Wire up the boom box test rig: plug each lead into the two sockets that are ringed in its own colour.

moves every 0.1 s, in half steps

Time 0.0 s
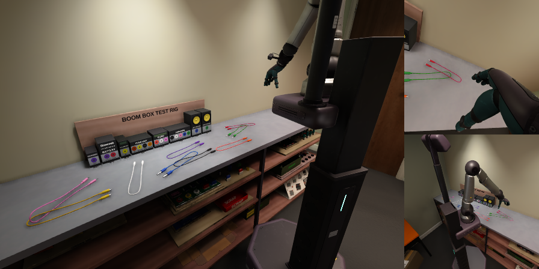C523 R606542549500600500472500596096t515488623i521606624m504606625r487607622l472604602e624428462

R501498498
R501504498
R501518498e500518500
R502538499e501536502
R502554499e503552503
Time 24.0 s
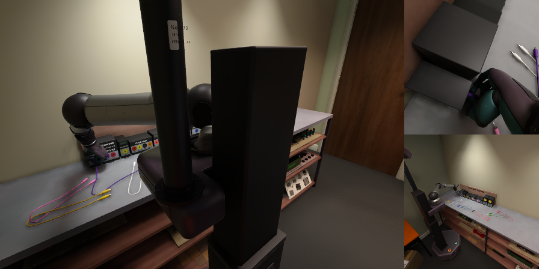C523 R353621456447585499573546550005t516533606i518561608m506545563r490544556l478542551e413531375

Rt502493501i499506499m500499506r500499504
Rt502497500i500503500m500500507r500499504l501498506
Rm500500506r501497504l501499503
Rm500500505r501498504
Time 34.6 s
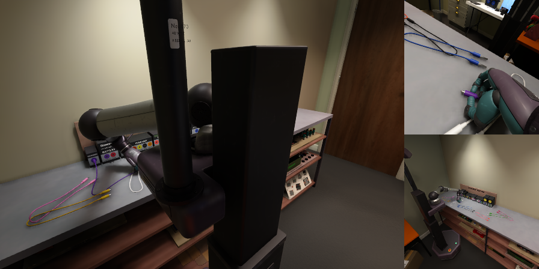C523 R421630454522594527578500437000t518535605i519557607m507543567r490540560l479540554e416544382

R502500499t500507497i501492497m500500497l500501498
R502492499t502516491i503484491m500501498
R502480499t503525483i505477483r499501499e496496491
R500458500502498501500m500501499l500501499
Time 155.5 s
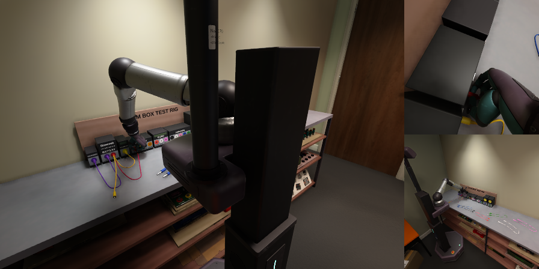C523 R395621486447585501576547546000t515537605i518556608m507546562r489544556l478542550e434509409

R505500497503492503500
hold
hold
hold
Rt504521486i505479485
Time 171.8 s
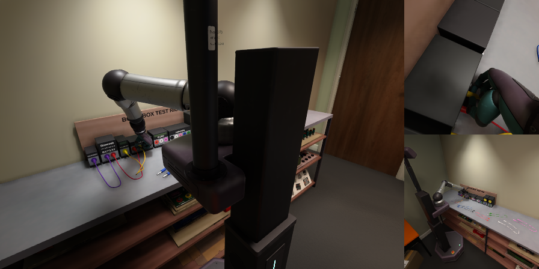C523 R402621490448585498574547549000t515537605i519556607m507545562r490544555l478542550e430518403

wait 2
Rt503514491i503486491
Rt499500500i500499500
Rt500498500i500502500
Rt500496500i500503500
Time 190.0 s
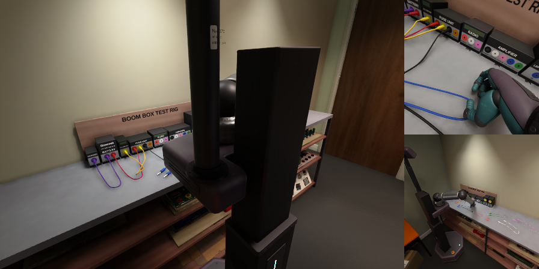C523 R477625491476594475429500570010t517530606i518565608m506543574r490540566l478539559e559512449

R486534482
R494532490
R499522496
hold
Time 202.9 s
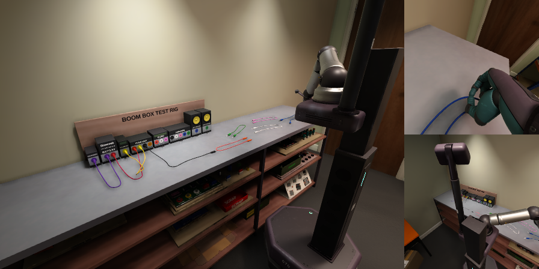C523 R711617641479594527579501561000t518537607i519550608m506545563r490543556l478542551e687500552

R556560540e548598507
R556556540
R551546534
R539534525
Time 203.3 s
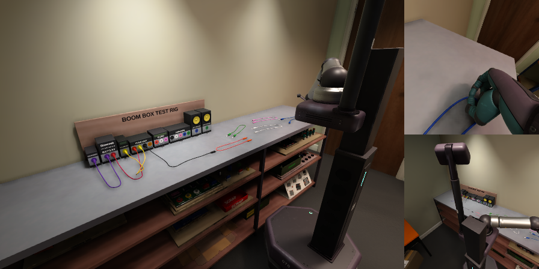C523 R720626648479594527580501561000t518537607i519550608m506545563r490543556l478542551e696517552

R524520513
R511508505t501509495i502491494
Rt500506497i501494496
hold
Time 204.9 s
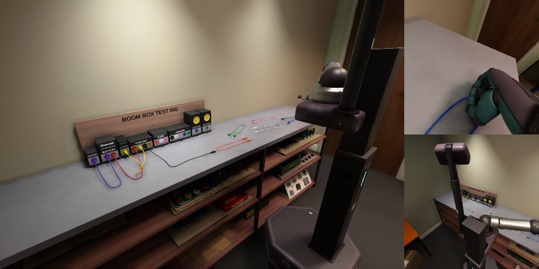C523 R722628649479594527579500561000t518537606i519553607m506545565r490543558l478541553e699522551

Rt500487501i498518500m500498510r500497508l500498505
Rt500489502
Rt500495499r500500504l500500502
hold
Rl501500502
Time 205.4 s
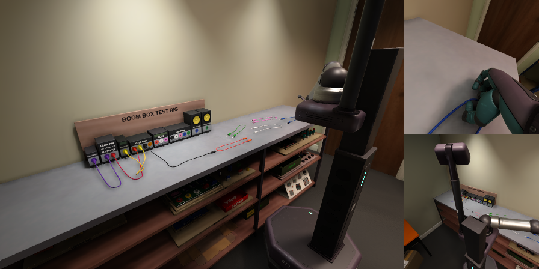C523 R722628649479594527579500561017t517525606i517569608m506543574r490540566l478540559e699522551

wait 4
R499494498
R499486498
R499470498
R501448498
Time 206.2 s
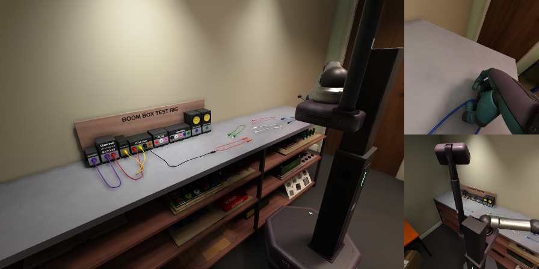C523 R722626649479594527579500561017t517525606i517569608m506543574r490540566l479539559e699521551

R501426498
R501408496
R499416496
R499444496
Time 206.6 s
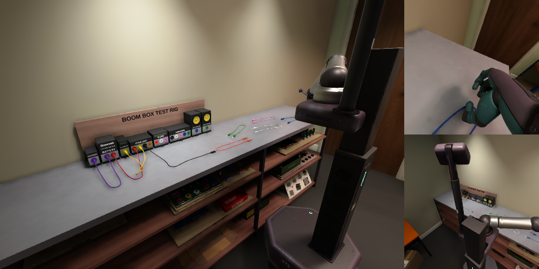C523 R722613649479594527580500561017t517525606i517569608m506543574r490540566l479539559e701511548

hold
hold
hold
R499472498
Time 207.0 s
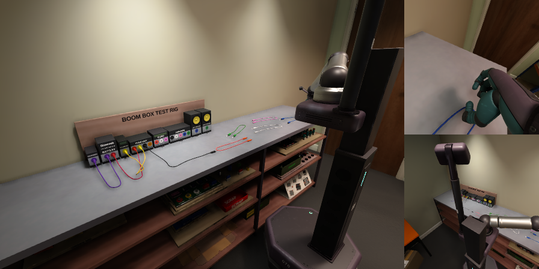C523 R722610649479594527580500561017t517525606i517569608m506543574r490540566l479539559e702509547

R499452498
R499450498
hold
hold
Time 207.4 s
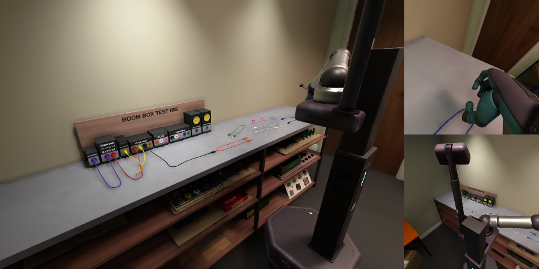C523 R722604649479594527579500561017t517525606i517569608m506543574r490540566l479539559e703505545

hold
B500501500
B500505500
B500513500
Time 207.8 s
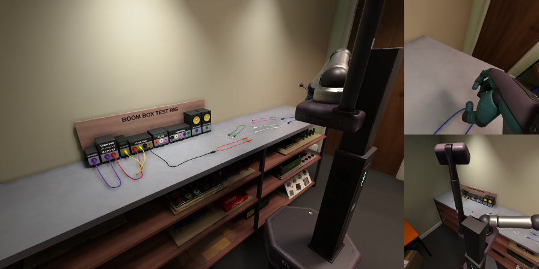C523 R721604649479594527579500561017t517525606i517569608m506543574r490540566l479539559e702505545

B500523500
B500532499
B500541499
B500549499
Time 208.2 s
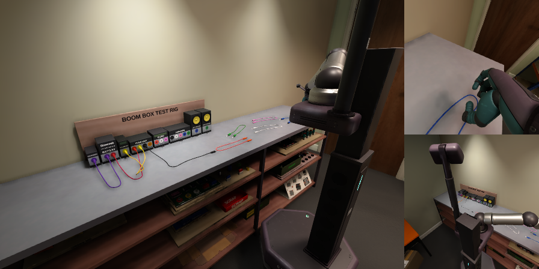C523 R710604640479594527580500561017t517525606i517569608m506543574r490540566l479539559e692504537

B500555500
B500561499
B500566499
B500569499
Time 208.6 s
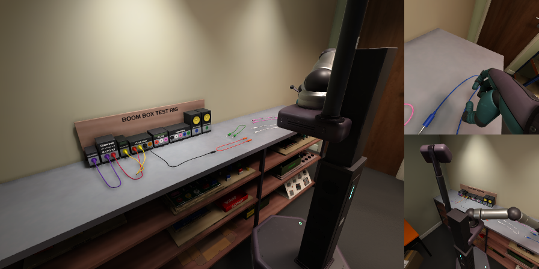C523 R690604624479594527580500560017t517525606i517569608m506543574r490540566l479539559e673504522

B500571499
R501498498 B501572499
B501572499
B500570499
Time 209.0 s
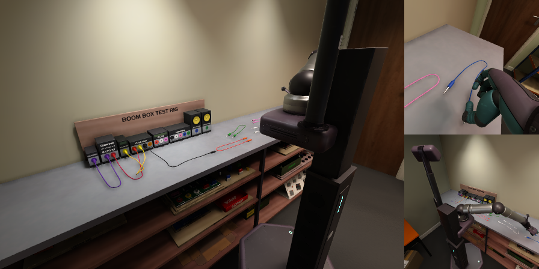C523 R666604607479594527580500560017t517525606i517569608m506543574r490540566l479539559e649505505

B500568499
B500564499
B500558499
B500551499
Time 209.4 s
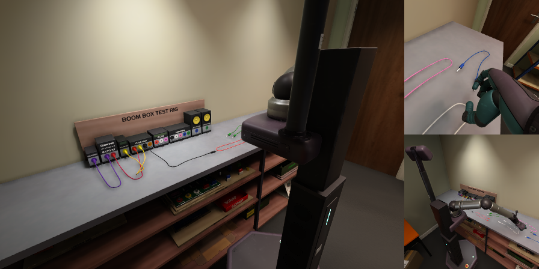C523 R645604591480594527580500560017t517525606i517569608m506543574r490540566l479539559e627505489

B500544499
B500536499
B500527500
B500518500
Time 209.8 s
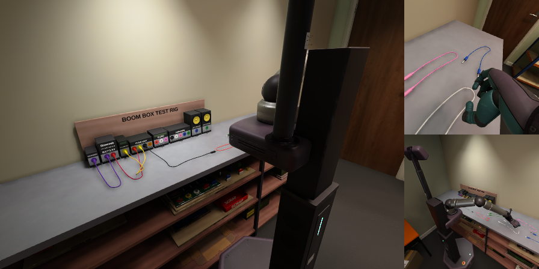C523 R634604583480594528580500560017t517525606i517569608m506543574r490540566l479539559e615505479

hold
hold
hold
hold
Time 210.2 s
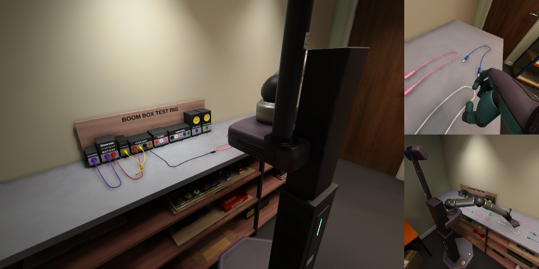C523 R634604583479594527580500560017t517525606i517569608m506543574r490540566l479539559e613505478

hold
hold
hold
hold
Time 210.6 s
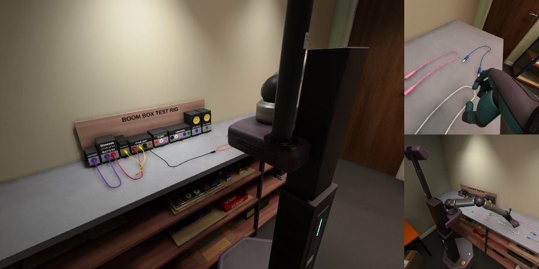C523 R634604583479594527580500560017t517525606i517569608m506543574r490540566l479539559e613505478

R478496484500512500500t500503501i500496500
R454496469500526500500t500504501i500495500
R421490448500546500500t500503500i500498500e373420540
R402486432500562500500t500502499i500498499r500500499e353420537
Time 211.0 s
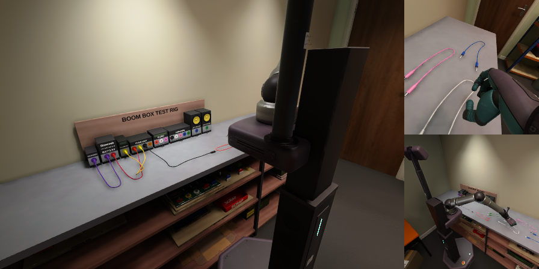C523 R625604577484594530589501546012t517528606i517566608m506543574r490540566l479539559e603497482

R389484420501572498500t500499500i500499500r501500500
R380486414501578498500t500502499i501495498m500500499r500500499l500500499
R375492410501582498500t500500501i500499500m500500501r500500501l500500501
R371500409498584499500t500503499i500498499m500501500r499500500l500499500
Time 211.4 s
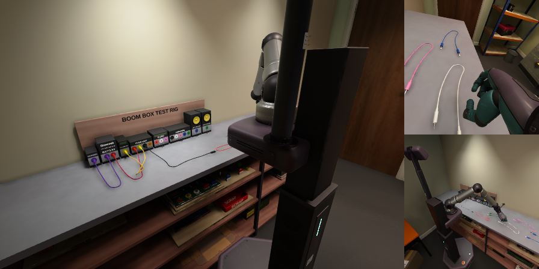C523 R606602564499594535600500503009t517529606i518563607m506543574r490540566l478539559e581487485

R369508409498584499500t500500501i499502501m500500501l500500501
R367516410498582501500i500501501
R368524413498582501500
R370532413498582501500
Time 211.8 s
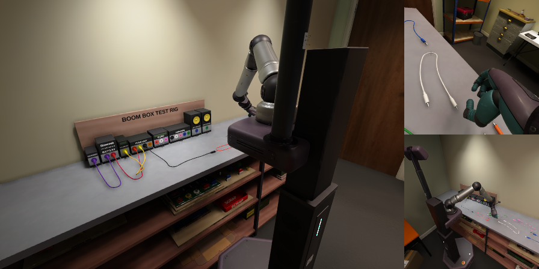C523 R585604550515594532590501456010t517529607i518564608m506543574r490540566l478539560e567488488

R370536413498582501500
R372540414498582501500e438558523
R386550424498572501500
R405564437498560501500
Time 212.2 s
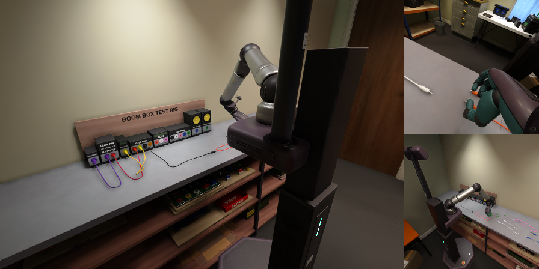C523 R566611536527594522562500422010t517529607i518564608m506543574r490540566l478539560e557497491

R437566458498540501500
R467560477
R490540491499508502500
hold
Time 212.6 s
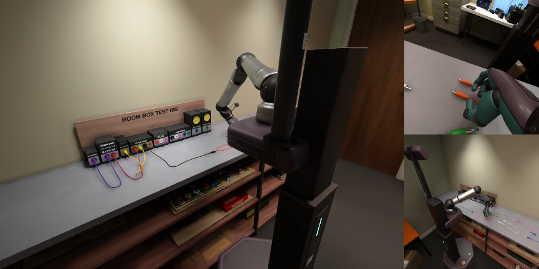C523 R560621532530594518551500414010t517529607i518564608m506543574r490540566l478539560e553507494

hold
R501500498
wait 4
R502500499
hold
hold
R515510504500498500500
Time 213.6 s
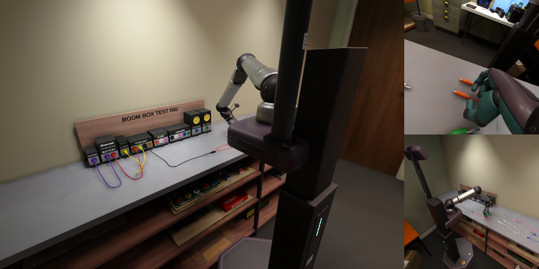C523 R560621532529594518551500414010t517529607i518564608m506543574r490540566l478539560e554507494

R529522508500496500500
R533532509
R526536505500496500500
R514534504
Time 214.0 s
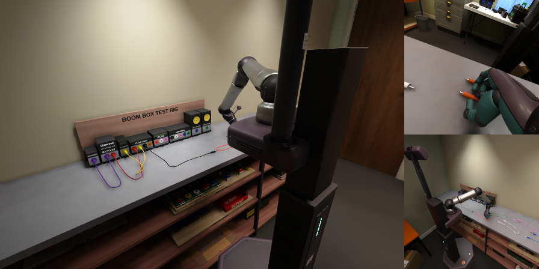C523 R565627534529594518553500415010t517529607i518564608m506543574r490540566l478539560e555511495

R506530500
R502518499
hold
hold
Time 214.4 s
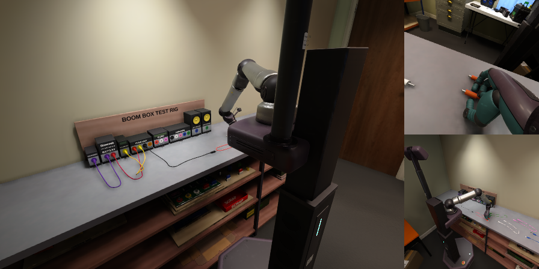C523 R565629534529594519554500416009t518530606i518564608m506543574r490540566l478539560e555514496

Rt500505500i500495500
hold
Ri500495500
Ri501495500
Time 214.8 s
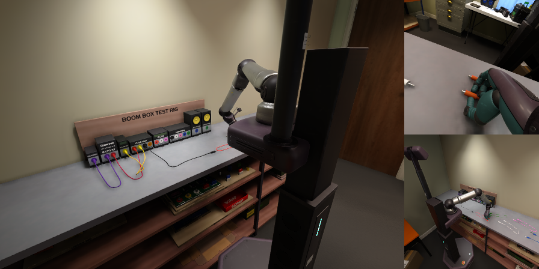C523 R565630534529594519554500416003t518534606i518560608m506543574r490540566l478539560e555514496

hold
Rt500499500i500500501
Rt500500499i500499499m500500499l501500499
Rt500502498i500497498m500500497r500500497l501500497
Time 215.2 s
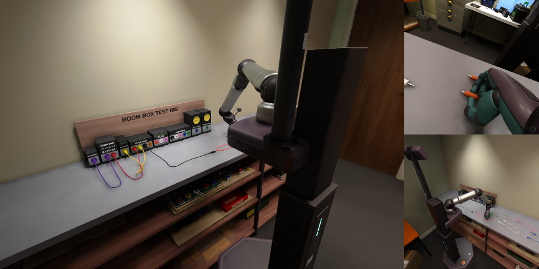C523 R565630534529594518554500416002t518533605i519558607m506543574r490540566l479539559e555514496

Rt500504498i501496498
Rm500500497r500500497
Rt500504499i501495499m500500497r500500497l501500498
Rt500504499m500500497l501501498
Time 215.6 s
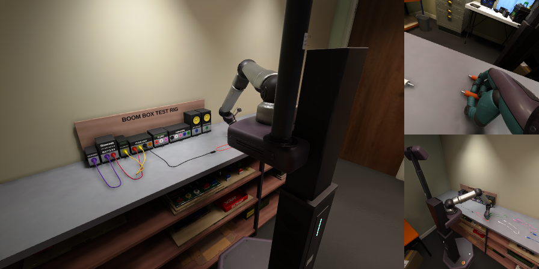C523 R565630534529594518554500416000t518535605i519557607m507543570r490540562l479539556e555514496

Rm500500497r500500497l501501498
Rt500505498i500494498m500500497r500501497l500500498
hold
R498496499t501512494i502488494m500501498r500501498l500501498
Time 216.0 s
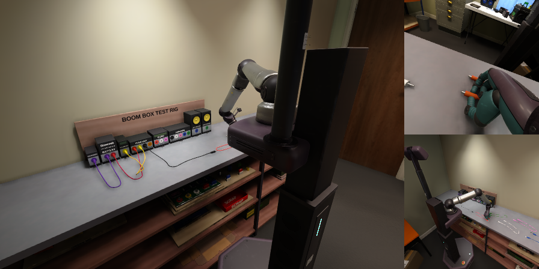C523 R565630534529594518554500416000t518535605i519556607m507543566r490541559l479540554e555514496

R498486499t503521487i505480487r500501499
R496468499t504527481i506476481m500501498r500501499
R495444497502496501500t503524484i504479484m500501498r500501498l500501498
R480420490502486499500t502521488i504481488m500500497r500501497
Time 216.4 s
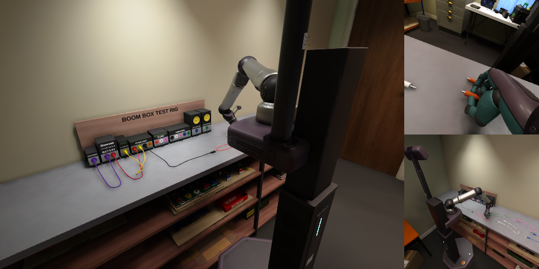C523 R564624534528594519555501416000t518536605i519556607m507545564r490542557l478542552e556511495

R455398484504470499500t502516491i503485491m500500497
R430384475506454500500t502513493i503487492m500501498r500501498l500501499
R419374472508446500500r499502499l500500499e455368438
R411374470510442501500
